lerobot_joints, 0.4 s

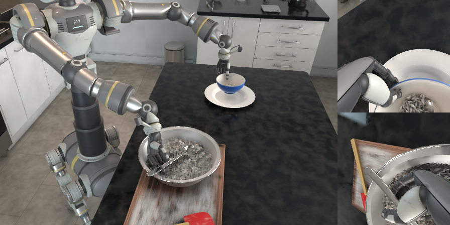R joints 75 -7 -100 28 -137 51 45, 774 -8 144, 98 6 -18, -15 -38 -91, 26, tips 13 20 104, 18 59 105, 3 57 105, -11 56 102, -24 58 92. L joints 62 82 -89 60 -84 63 -54, 394 680 89, 53 -24 -81, 68 -46 58, 0, tips 12 -33 103, 18 -44 105, 2 -44 104, -11 -42 102, -24 -41 92. Torso joints 383. Camera 1394 -444 879, -66 49 -57, 59 81 0
{"right_j1.pos": 74.6, "right_j2.pos": -7.4, "right_j3.pos": -100.2, "right_j4.pos": 28.3, "right_j5.pos": -136.6, "right_j6.pos": 50.9, "right_j7.pos": 44.9, "right_grip.pos": 32, "right_thumb_x.pos": 12.6, "right_thumb_y.pos": 20.1, "right_thumb_z.pos": 104.1, "right_index_x.pos": 17.6, "right_index_y.pos": 59.5, "right_index_z.pos": 105.1, "right_middle_x.pos": 2.7, "right_middle_y.pos": 57.5, "right_middle_z.pos": 105.1, "right_ring_x.pos": -10.5, "right_ring_y.pos": 56.4, "right_ring_z.pos": 101.6, "right_little_x.pos": -23.7, "right_little_y.pos": 58.3, "right_little_z.pos": 92.0, "left_j1.pos": 62.0, "left_j2.pos": 82.2, "left_j3.pos": -88.6, "left_j4.pos": 59.5, "left_j5.pos": -83.6, "left_j6.pos": 62.6, "left_j7.pos": -53.8, "left_grip.pos": 0, "left_thumb_x.pos": 11.9, "left_thumb_y.pos": -33.2, "left_thumb_z.pos": 103.3, "left_index_x.pos": 17.8, "left_index_y.pos": -44.1, "left_index_z.pos": 105.1, "left_middle_x.pos": 2.3, "left_middle_y.pos": -44.1, "left_middle_z.pos": 104.3, "left_ring_x.pos": -10.9, "left_ring_y.pos": -42.0, "left_ring_z.pos": 102.1, "left_little_x.pos": -23.7, "left_little_y.pos": -40.7, "left_little_z.pos": 91.9, "t1.pos": 382.6}

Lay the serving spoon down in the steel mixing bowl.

{"right_j1.pos": 74.6, "right_j2.pos": -7.2, "right_j3.pos": -100.3, "right_j4.pos": 28.7, "right_j5.pos": -136.7, "right_j6.pos": 51.0, "right_j7.pos": 45.1, "right_grip.pos": 57, "right_thumb_x.pos": 12.6, "right_thumb_y.pos": 9.1, "right_thumb_z.pos": 104.1, "right_index_x.pos": 17.6, "right_index_y.pos": 68.5, "right_index_z.pos": 105.1, "right_middle_x.pos": 3.7, "right_middle_y.pos": 68.5, "right_middle_z.pos": 105.1, "right_ring_x.pos": -10.6, "right_ring_y.pos": 69.2, "right_ring_z.pos": 101.8, "right_little_x.pos": -23.5, "right_little_y.pos": 70.6, "right_little_z.pos": 92.1, "left_j1.pos": 62.0, "left_j2.pos": 82.5, "left_j3.pos": -88.6, "left_j4.pos": 59.8, "left_j5.pos": -83.3, "left_j6.pos": 62.4, "left_j7.pos": -53.9, "left_grip.pos": 0, "left_thumb_x.pos": 11.3, "left_thumb_y.pos": -63.4, "left_thumb_z.pos": 85.3, "left_index_x.pos": 15.9, "left_index_y.pos": -20.1, "left_index_z.pos": 90.5, "left_middle_x.pos": 4.2, "left_middle_y.pos": -34.8, "left_middle_z.pos": 99.1, "left_ring_x.pos": -10.3, "left_ring_y.pos": -39.4, "left_ring_z.pos": 101.0, "left_little_x.pos": -23.5, "left_little_y.pos": -41.5, "left_little_z.pos": 91.9, "t1.pos": 382.7}
